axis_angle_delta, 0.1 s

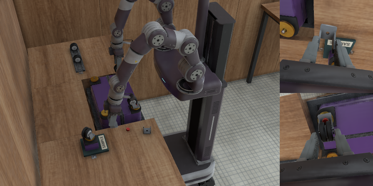R 332 -197 116, 1 0 -100, -2 100 0, 39. L 465 207 94, 20 -1 -98, 6 100 0, 37. Base. Camera 643 1355 1273, -20 -72 -66, -96 28 -1

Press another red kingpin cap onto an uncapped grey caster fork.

right position: -0.3 -1.6 1.8; gripper: 3.4
left position: 0.4 -5.4 0.8; rotation: -0.68 0.24 0.70 0.7; gripper: 0.0
base: 0.0 0.0 0.0
